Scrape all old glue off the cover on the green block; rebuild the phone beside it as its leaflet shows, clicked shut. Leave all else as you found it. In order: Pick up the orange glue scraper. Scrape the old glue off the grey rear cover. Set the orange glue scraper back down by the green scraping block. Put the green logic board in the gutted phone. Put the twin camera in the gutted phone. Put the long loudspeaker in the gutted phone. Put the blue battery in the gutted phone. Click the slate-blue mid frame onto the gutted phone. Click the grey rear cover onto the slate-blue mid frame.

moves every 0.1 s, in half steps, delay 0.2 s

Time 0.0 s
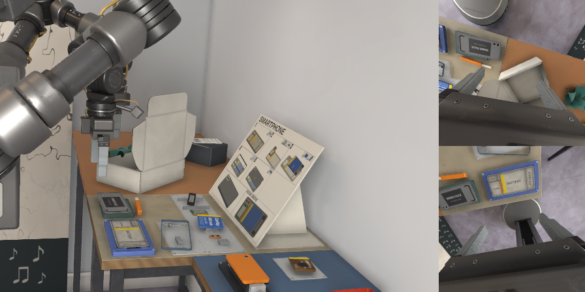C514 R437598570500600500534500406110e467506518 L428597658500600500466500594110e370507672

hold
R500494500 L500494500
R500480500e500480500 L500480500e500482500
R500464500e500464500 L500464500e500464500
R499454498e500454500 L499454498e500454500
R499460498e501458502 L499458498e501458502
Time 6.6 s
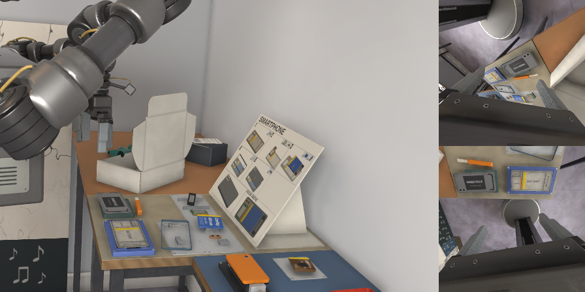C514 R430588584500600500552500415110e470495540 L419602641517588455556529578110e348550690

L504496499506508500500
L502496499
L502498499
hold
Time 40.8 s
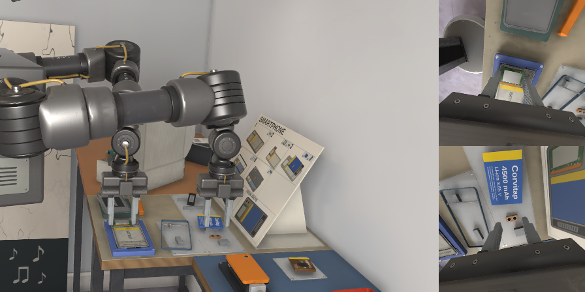C514 R510634585500600500597500526043e504543528 L450638585500600499596500529046e436541638

hold
hold
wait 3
R500508500500502500500 L500496500
R500518497 L500488500
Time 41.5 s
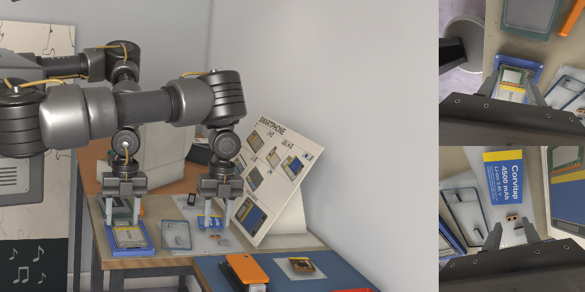C514 R510634585500600500597500526043e504543528 L450638585500600499596500529056e436541638

R500528497 L500478500
R501530498 L502472504
R498528499 L509472517502502501500
R498520499 L520474533503504502479
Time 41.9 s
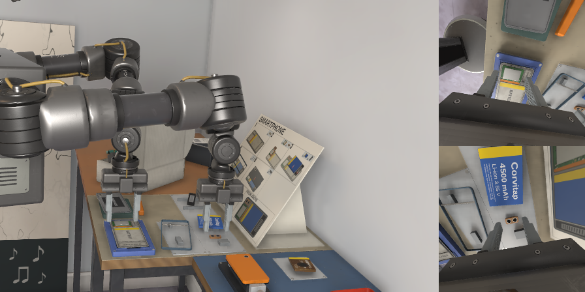C514 R511638585500600500597500525043e504545528 L450635585500600499596500529056e436539638

R500510500 L538482559506508502500
R501504498500500500483 L553490583508512503500
R500502500 L562498597508514506500e485488519
L567500604510514507500e491486508
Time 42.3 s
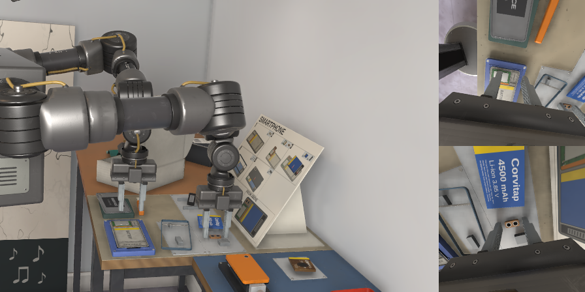C514 R510641585500600500597500525043e504548529 L455631592499600501596500526040e433535641

L568500605511516506500e497490500
L568500605509516504500e502494494
L568498605510516503500
L570498606512516504500
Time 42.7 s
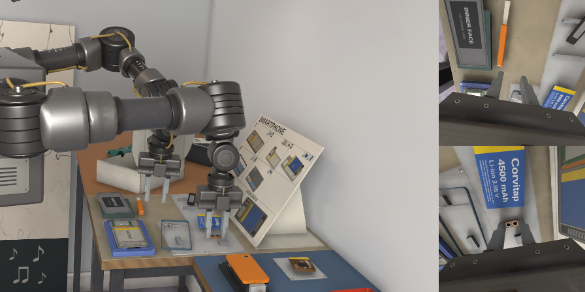C514 R510641585500600500597500525029e504548529 L469630615495599508599504515035e431533644

L568500602512514504500
L566502598510514503500
L556506585509512502500
L543512566507510500500
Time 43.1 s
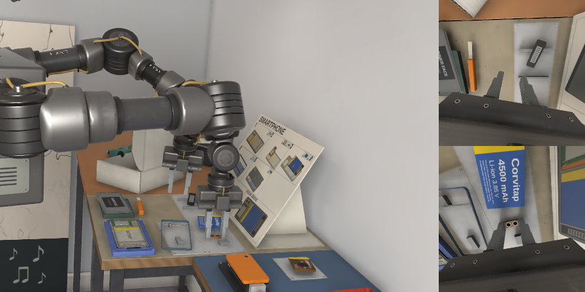C514 R510641585500600500597500525029e504548529 L483630636492598516600507505035e434534639

L528516539506508499500
L514514518
L504508505e505516496
Le503512500
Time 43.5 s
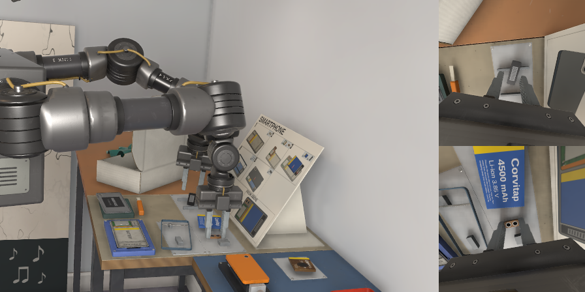C514 R510641585500600500597500525029e504548529 L491632648493598520600508499035e438540633

hold
hold
R500494500 L498500499500500500500
R500488500
R500476500 L500500500
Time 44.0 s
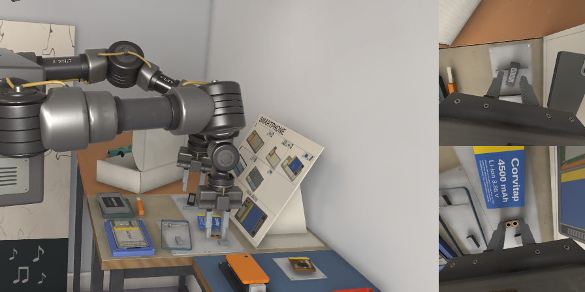C514 R510641585500600500597500525029e504548529 L491633649493598521600507499035e439542633

R500468500
R497462500500498500500
R490464500500492500500
R472470501500476500500
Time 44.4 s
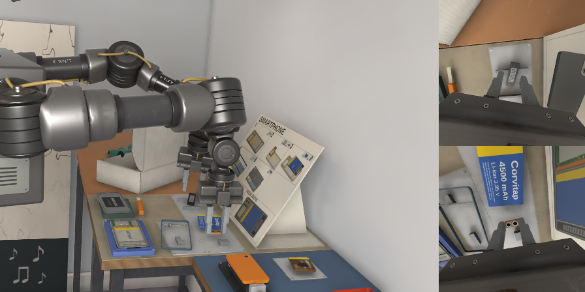C514 R510638585500600500597500525029e505546528 L491633649493598521600507499035e439542633

R451478505500456500500e491470508
R424488507500434500500e486468515
R407494507500420500500
R397498507500412500500
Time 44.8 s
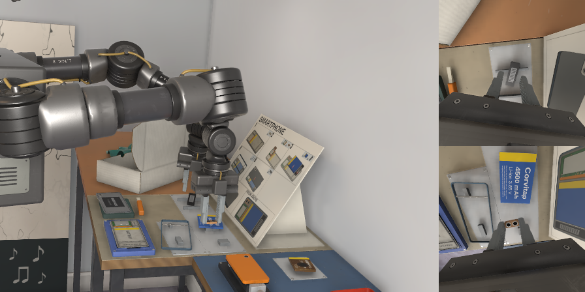C514 R507631585500600500593500535029e504540528 L492633649493598521600507499035e439542633

R397498510499410502500
R398500508499408502500
R397500510500408500500
R398502508500410500500e462480546
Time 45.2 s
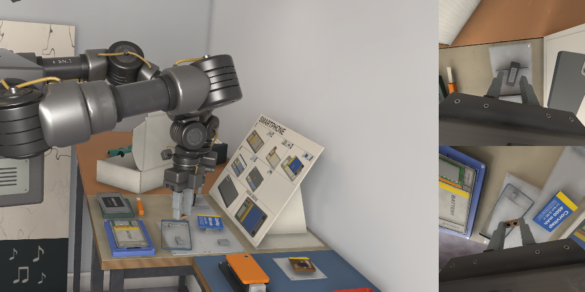C514 R485630587500600500553500585029e500536533 L491633649493598521600507499035e439542633

R405504506500418500500
R425512506499434502500
R446518504500452503500
R473522502502476501500
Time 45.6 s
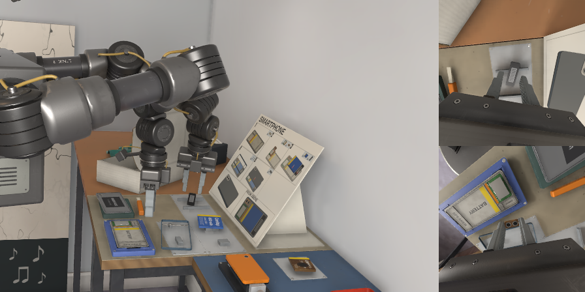C514 R465631588501600500492500600029e493532542 L491633649493598521600507499035e439542633

R490518500500492500500
R497510500500498500500
R500504500
hold
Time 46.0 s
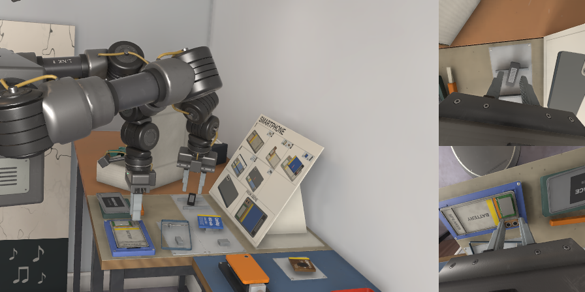C514 R458634589500600500471500596029e490535547 L491633649493598521600507499035e439542633

hold
hold
R501504498
R501508498
R501510498
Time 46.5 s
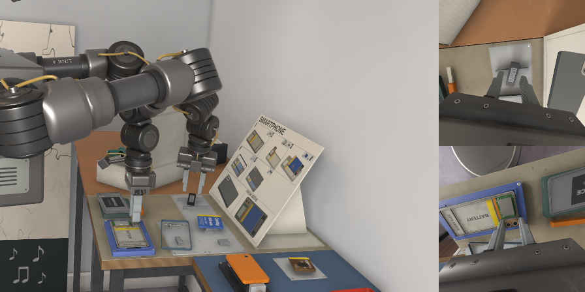C514 R458635589500600500470500595029e490535547 L492633649493598521600507499035e439542633

R500512500500502500500
hold
R498506499500500500510
hold
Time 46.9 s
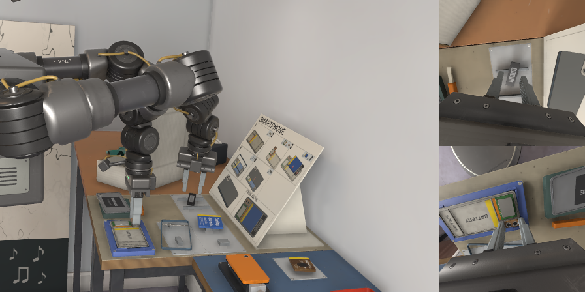C514 R458637589500600500470500596029e490537547 L492633649493598521600507499035e439542633

hold
hold
hold
hold
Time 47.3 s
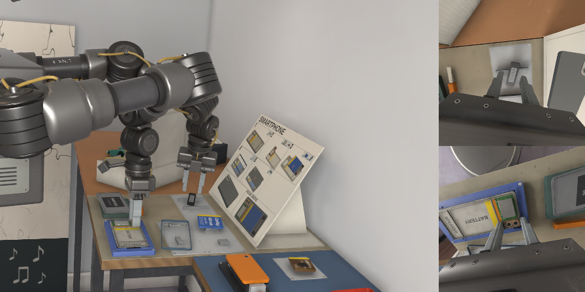C514 R458638589500600500470500596039e490537547 L491633649493598521600507499035e439542633

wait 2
R500496500 L501506498
R500490500 L501516498
R502478501 L501524498
R500470500 L501528498
R500466500 L500524500
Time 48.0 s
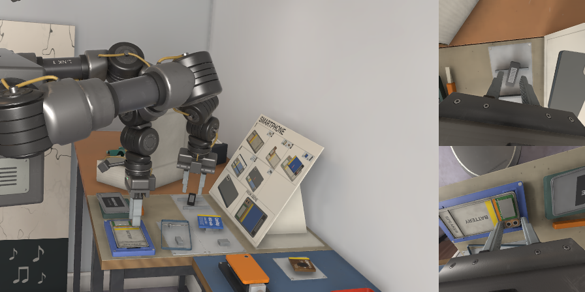C514 R458637589500600500470500596039e490537547 L492635648493598521600508499035e439543633

R500470500 L499516502
R500476500 L500506503
R500484500 L500502500
R500492500
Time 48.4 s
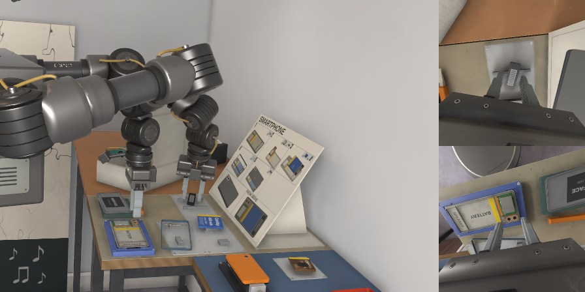C514 R458631589500600500470500596039e490532545 L492639649493598521600508499035e439547633

hold
L500500500
L500500500500500500483
hold
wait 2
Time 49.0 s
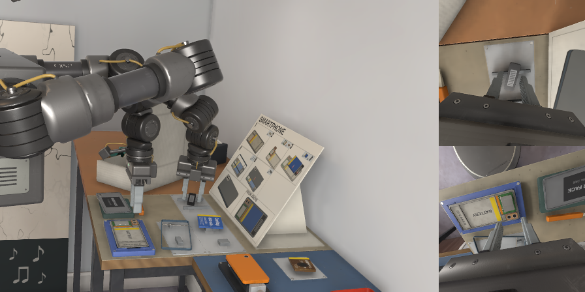C514 R458629589500600500470500596039e490531545 L492640649493598521600507499035e439547633

hold
hold
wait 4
R512498497500512500500 L500494500
R529498492500528500500 L500488500
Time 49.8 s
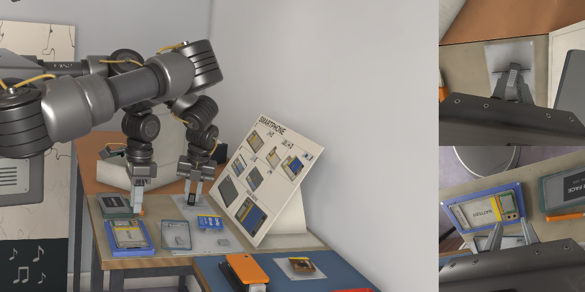C514 R458629589500600500470500596039e490531545 L492640649493598521600507499021e439547633

R555498484500550500500e528502466 L500476500
R576496480500570500500e535502454 L500468497
R591494476500584500500e540504445 L497464490500504500500
R598496474500590500500 L493468477498510499500
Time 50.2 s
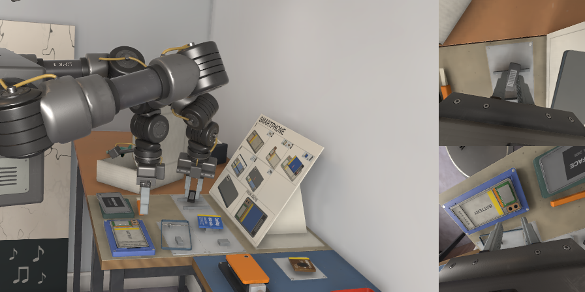C514 R466628587500600500495500600039e493531541 L492636649493598521600507499021e439545633

R598496474500592500500 L485474451496520499500
R599496475500592500500 L475486423494530501500
R598494474498592499500 L468494397493538500500
R599496472498590499500 L463498384493544500500
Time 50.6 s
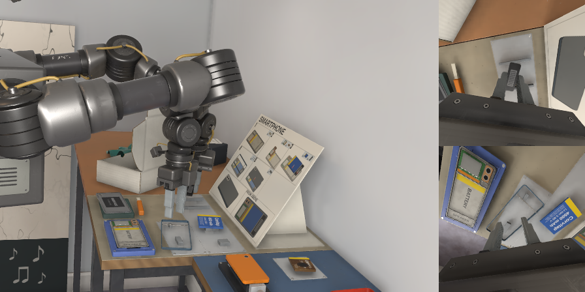C514 R483628582499600500549500587039e501533529 L490631644495598520599507491021e437538635

R595496474498588499500e518508463 L461500377490548500500
R587496478501580498500e512498471 L460500374490548503500
R565496484501560498500e504488485 L459500376490548503500
R544496488501540498500e502490491 L459500373490548503500
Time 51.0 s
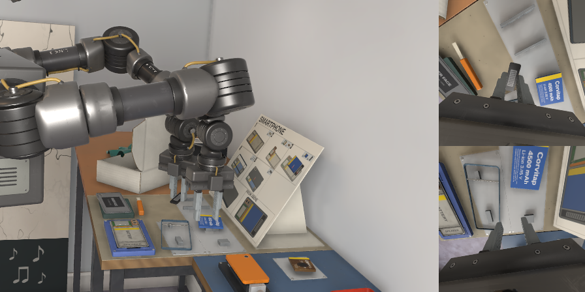C514 R503627577499600500592501540039e507536520 L483630621501599516592505462021e435533636

R520498493500520500500 L459500376490548503500
L459500376492548504500
R500500500 L458500377492548504500e519492439
L458500377492548507500e518492433
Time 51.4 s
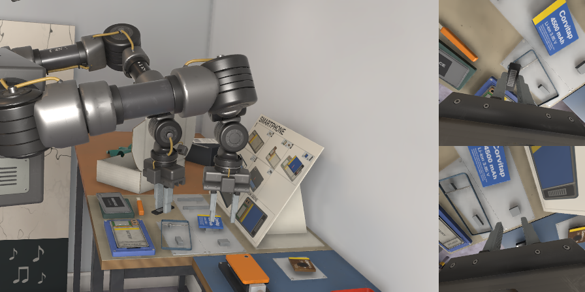C514 R513626574499600500600501508039e507534517 L474630592504600508571503430021e438530629

L460502381492546507500e518498431
L462506388494542505500
L468512413495532504500
L478520440498524503500
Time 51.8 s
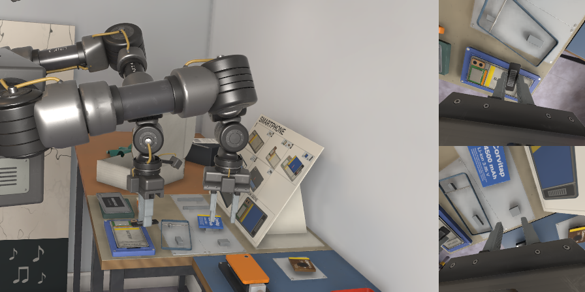C514 R514626574499600500600501509039e507535518 L466631567502600502544501410021e442529616

L489522469498512503500
L496518489499504502500
L501510498
L500504500
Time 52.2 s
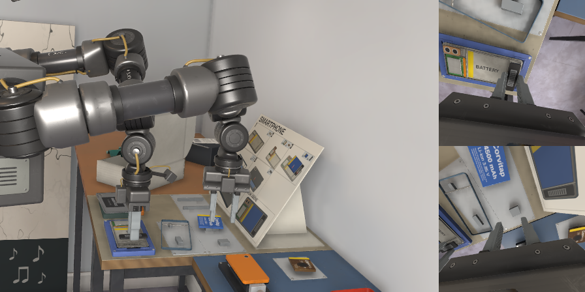C514 R514626574500600500600500509039e507535518 L462634556500600500530500405021e444532606

hold
hold
hold
L502504501498500499500
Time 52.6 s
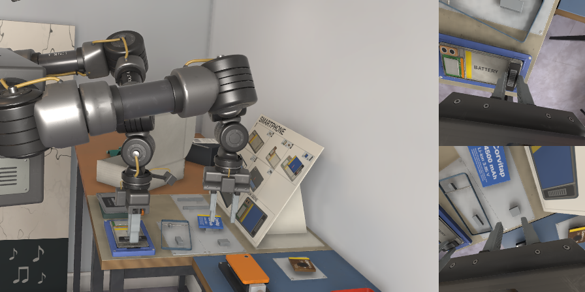C514 R513626574500600500600500509039e507535518 L462635556500600500530500405021e444533606

L501508498
L500512500
L500510500501500498500
L500508500
L500504500500500500510
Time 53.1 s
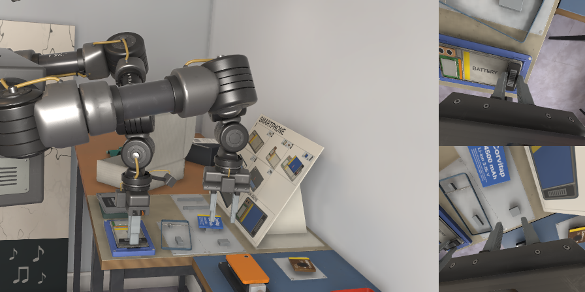C514 R513626575500600500600500509039e507535518 L462636556500600499530499405021e445534606

L500502500
hold
hold
hold
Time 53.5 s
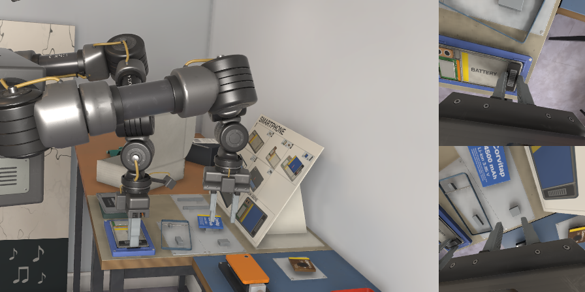C514 R513626574500600500600500509039e507535518 L462638556500600500530500405025e445535606

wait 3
R496502515 L500494500
R491504531500500500539 L500486500
R485508556 L498476503
R482510577 L496470509501496498540
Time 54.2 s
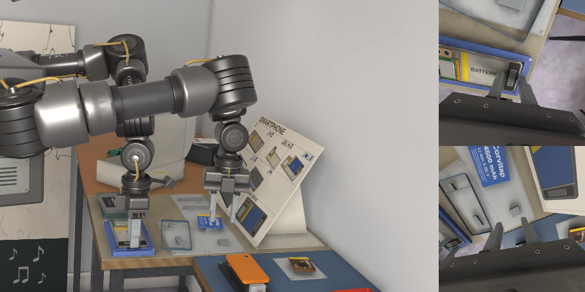C514 R513626575500600500600500509039e507535518 L462638556500600500530500405031e445535606

R477512596 L490470530501484496540
R475516599 L480476555501468496540
R476518590 L469486587502450494540e479482577
R483518572 L459494610503436492500
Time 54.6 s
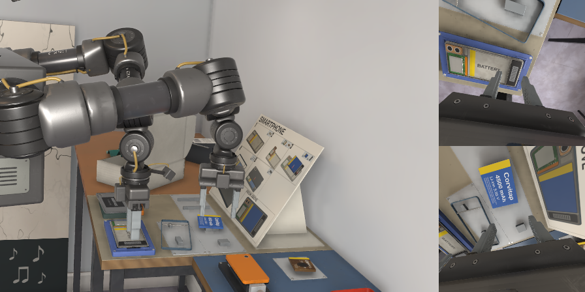C514 R510628590499600500600501509076e501538533 L461632558502600500534500406049e443531609

R490516546 L454498623506428492500
R495512524 L453500628509424492500
L454500626509426494500e460490585
R500502500 L453500625509426494500e457488580
